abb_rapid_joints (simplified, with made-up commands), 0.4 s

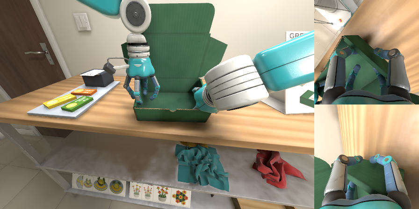R joints 81 28 -100 105 22 -83 -25, 518 -77 49, 80 -5 -59, -43 65 -63, 30, tips 0 -21 122, 18 0 121, 0 22 121, -22 0 122. L joints 94 41 -100 94 99 -65 -18, 470 135 72, 1 0 -100, -7 100 0, 49, tips 0 31 123, 32 0 123, 0 -32 123, -32 0 123. Torso joints 484. Base. Head 12 32. Camera 164 18 239, 83 18 -53, 21 -98 0
T_ROB_R: MoveAbsJ [80.7,28.3,-100.2,105.4,22.1,-82.5,-24.6], v10, fine, tool0;
T_ROB_R: g_MoveTo 30.0;
T_ROB_R: Set_thumb [0.0,-20.9,121.6];
T_ROB_R: Set_index [18.3,0.0,121.1];
T_ROB_R: Set_middle [0.0,22.5,121.4];
T_ROB_R: Set_ring [-22.4,0.0,121.6];
T_ROB_L: MoveAbsJ [94.2,41.1,-100.2,93.5,98.8,-64.8,-18.2], v10, fine, tool0;
T_ROB_L: g_MoveTo 49.5;
T_ROB_L: Set_thumb [0.0,31.3,123.2];
T_ROB_L: Set_index [32.3,0.0,123.2];
T_ROB_L: Set_middle [0.0,-31.6,122.8];
T_ROB_L: Set_ring [-31.7,0.0,123.1];
Set_torso [483.7];
Set_base [0.0,0.0,0.0];
Set_head [11.9,31.7];

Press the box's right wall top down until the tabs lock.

T_ROB_R: MoveAbsJ [80.6,28.3,-100.4,105.1,21.6,-82.6,-24.3], v10, fine, tool0;
T_ROB_R: g_MoveTo 0.0;
T_ROB_R: Set_thumb [0.0,-5.9,115.6];
T_ROB_R: Set_index [-1.1,0.0,111.3];
T_ROB_R: Set_middle [0.0,1.9,112.1];
T_ROB_R: Set_ring [0.4,0.0,111.1];
T_ROB_L: MoveAbsJ [94.1,41.2,-100.3,93.6,98.6,-64.8,-18.5], v10, fine, tool0;
T_ROB_L: Set_index [34.2,0.0,123.7];
T_ROB_L: Set_middle [0.0,-30.8,122.6];
T_ROB_L: Set_ring [-31.6,0.0,123.1];
